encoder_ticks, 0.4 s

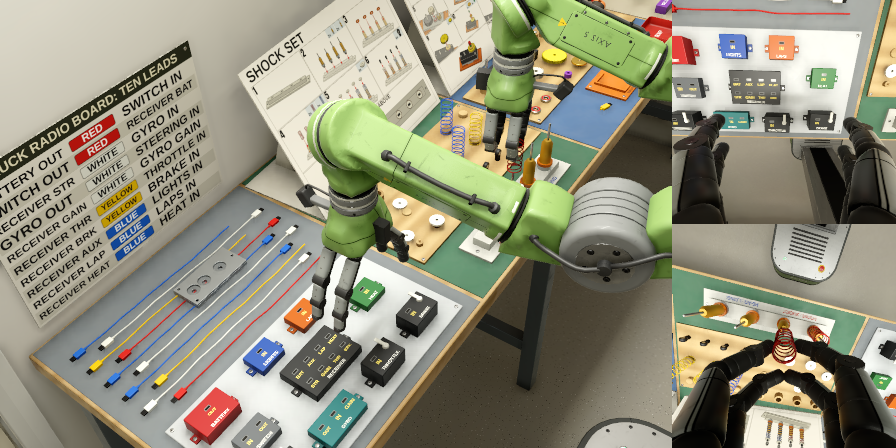R joints -20 -18 70 62 118 150 34, 454 -59 150, 0 0 -100, -26 97 0, 19, tips 19 -17 147, 18 18 146, -18 6 142, -18 -7 143. L joints 16 -18 76 54 123 144 -164, 473 311 151, 0 0 -100, 0 -100 0, 126, tips 18 74 147, 18 -74 147, -18 -74 147, -18 74 147. Torso joints 816. Base. Camera 34 832 910, 49 -54 -69, -79 -61 -8
1816,1839,2849,2752,3392,3754,2431,19,19,-17,147,18,18,146,-18,6,142,-18,-7,143,2232,1841,2912,2657,3444,3692,187,126,18,74,147,18,-74,147,-18,-74,147,-18,74,147,816,0,0,2048

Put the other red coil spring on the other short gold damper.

1818,1850,2817,2760,3408,3736,2444,5,19,-8,144,18,4,141,-18,5,142,-18,-6,141,2232,1840,2912,2657,3444,3692,187,126,18,74,147,18,-74,147,-18,-74,147,-18,74,147,816,0,0,2048
